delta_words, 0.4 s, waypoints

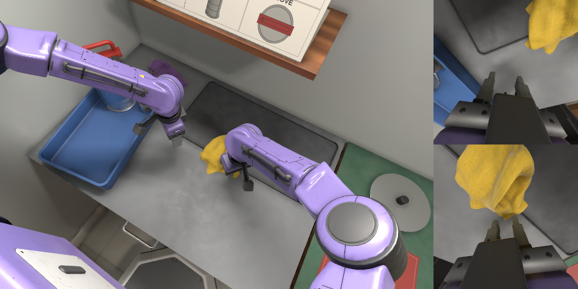R 88 753 284, 0 100 0, 93 0 37, 30. L -105 696 377, 0 100 0, 46 0 -89, 45. Base. Camera 798, 4 89 45, 100 -4 0

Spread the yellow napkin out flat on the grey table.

R right 6 near 5 ccw 19 L right 0 B500500500
